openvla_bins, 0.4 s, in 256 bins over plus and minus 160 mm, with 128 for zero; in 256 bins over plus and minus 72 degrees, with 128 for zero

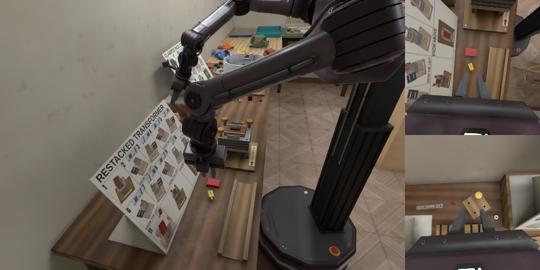R -134 -167 1068, -35 71 61, 21 -57 79, 34. L 20 116 686, 13 64 75, 96 10 -25, 20. Base. Camera 629, -6 -82 -57

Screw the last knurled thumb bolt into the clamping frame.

92 143 168 128 132 131 80 128 128 128 128 128 128 46 128 128 128
